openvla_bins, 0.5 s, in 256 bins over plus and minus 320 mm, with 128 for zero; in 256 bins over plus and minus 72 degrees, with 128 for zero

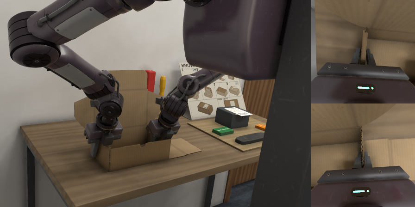R -6 152 1166, -36 70 62, 83 -7 55, 7. L -194 163 1042, -31 77 56, 83 -8 55, 19. Base. Camera 487, 10 -96 -27

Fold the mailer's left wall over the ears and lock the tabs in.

129 128 128 128 128 128 1 126 128 126 124 127 131 76 128 128 128
